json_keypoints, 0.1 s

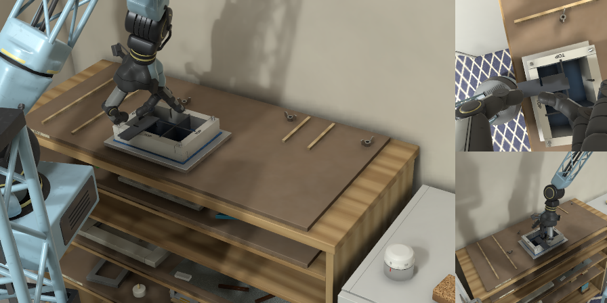R 591 -14 114, 8 31 -95, 81 -57 -11, 24, tips 0 -25 158, 30 124 157, 0 22 160, -30 121 160. Camera -851 -687 1010, 80 25 -54, 25 -97 -6
{"arm": {"points": [581.1, -51.1, 228.1, 573.2, -1.8, 116.8, 608.8, -26.8, 111.8], "thumb": [0.0, -25.0, 157.7], "index": [30.3, 124.4, 157.3], "middle": [0.0, 22.0, 159.6], "ring": [-30.3, 121.1, 160.2]}}

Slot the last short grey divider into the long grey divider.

{"arm": {"points": [574.7, -59.8, 224.7, 567.4, -7.2, 114.9, 609.0, -22.0, 113.9], "thumb": [0.0, -24.5, 157.4], "index": [30.3, 124.7, 156.6], "middle": [0.0, 23.2, 159.8], "ring": [-30.3, 124.1, 157.2]}}
